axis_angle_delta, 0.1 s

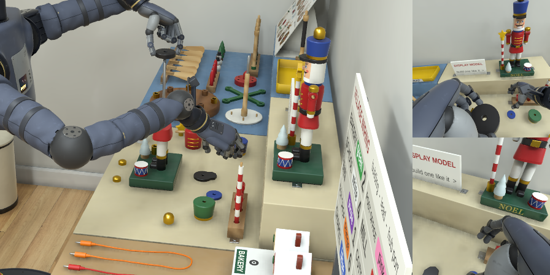R 671 -78 143, 3 47 -88, 100 -7 0, 59, tips 15 9 124, 23 83 125, 6 83 126, -10 40 66, -21 39 59. L 504 28 377, 13 -43 -89, -95 -31 0, 34, tips 15 -12 124, 15 -77 125, 6 -45 63, -10 -43 56, -22 -42 50. Base. Camera 668 -1728 953, -2 90 -42, 100 5 5

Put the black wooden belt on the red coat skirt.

right position: 0.0 0.0 0.0; gripper: 6.0; thumb: 0.0 0.0 0.0; index: 0.0 0.0 0.0; middle: 0.0 0.0 0.0; ring: 0.0 0.0 0.0; little: 0.1 0.0 -0.1
left position: 0.0 0.0 -1.1; gripper: 1.9; thumb: 0.0 -1.3 -0.1; index: 0.1 1.3 -0.2; middle: 0.0 0.0 0.0; ring: 0.0 0.1 0.0; little: 0.1 0.1 0.0
